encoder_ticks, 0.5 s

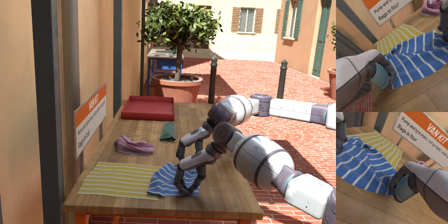R joints 123 44 -84 102 56 -76 62, 850 -150 868, 1 0 -100, 100 -3 1, 0, tips 23 56 148, 29 70 152, 6 72 151. L joints 117 38 -75 99 52 -79 57, 862 91 869, 1 0 -100, -100 6 -1, 0, tips 23 -55 148, 30 -72 152, 6 -72 151. Torso joints 271. Base. Camera 963 1219 1459, -1 -97 -26, -100 -1 4
3447,2553,1095,3212,2680,1189,2757,0,23,56,148,29,70,152,6,72,151,3374,2475,1197,3173,2642,1146,2693,0,23,-55,148,30,-72,152,6,-72,151,271,0,0,2048

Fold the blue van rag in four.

3446,2552,1095,3209,2680,1190,2755,0,22,51,151,29,69,154,6,71,153,3373,2474,1197,3169,2642,1149,2691,0,22,-52,150,29,-68,153,6,-70,152,271,0,0,2048
